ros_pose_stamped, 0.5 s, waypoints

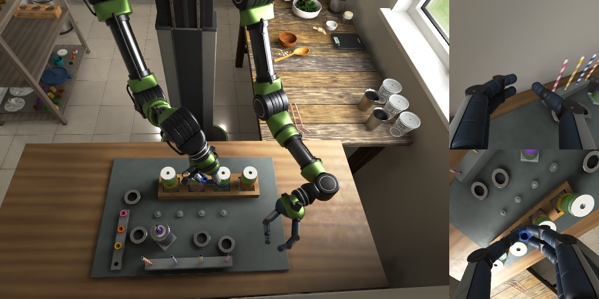R 564 73 1071, 0 0 -100, -57 -82 0, 12, tips 0 -17 145, 12 13 146, -12 13 146. L 753 283 1022, 85 -49 -21, -50 -87 0, 24, tips 0 21 146, 12 -20 147, -12 -20 147. Base. Camera 890 77 1808, -50 7 -86, 4 100 6
right_pose: {position: {x: 0.5644, y: 0.0729, z: 1.0705}, orientation: {x: 0.955, y: -0.296, z: 0.002, w: 0.000}}
right_gripper: {position: 0.0124}
right_thumb: {thumb_x: 0.0000, thumb_y: -0.0166, thumb_z: 0.1451}
right_index: {index_x: 0.0115, index_y: 0.0127, index_z: 0.1462}
right_middle: {middle_x: -0.0115, middle_y: 0.0132, middle_z: 0.1465}
left_pose: {position: {x: 0.7525, y: 0.2827, z: 1.0215}, orientation: {x: 0.753, y: -0.199, z: 0.606, w: 0.162}}
left_gripper: {position: 0.0241}
left_thumb: {thumb_x: 0.0000, thumb_y: 0.0211, thumb_z: 0.1457}
left_index: {index_x: 0.0115, index_y: -0.0202, index_z: 0.1468}
left_middle: {middle_x: -0.0115, middle_y: -0.0199, middle_z: 0.1467}
base: {forward: 0.0000, left: 0.0000, turn_left: 0.000}

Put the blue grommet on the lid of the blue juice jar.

right_pose: {position: {x: 0.5150, y: 0.1393, z: 1.0428}, orientation: {x: 0.976, y: -0.218, z: 0.000, w: -0.003}}
right_gripper: {position: 0.0000}
right_thumb: {thumb_x: 0.0000, thumb_y: -0.0096, thumb_z: 0.1432}
right_index: {index_x: 0.0115, index_y: 0.0067, index_z: 0.1442}
right_middle: {middle_x: -0.0115, middle_y: 0.0064, middle_z: 0.1442}
left_pose: {position: {x: 0.7527, y: 0.2825, z: 1.0210}, orientation: {x: 0.753, y: -0.200, z: 0.606, w: 0.162}}
left_gripper: {position: 0.0231}
left_thumb: {thumb_x: 0.0000, thumb_y: 0.0210, thumb_z: 0.1458}
left_index: {index_x: 0.0115, index_y: -0.0197, index_z: 0.1472}
left_middle: {middle_x: -0.0115, middle_y: -0.0198, middle_z: 0.1467}
base: {forward: 0.0000, left: -0.0001, turn_left: 0.000}
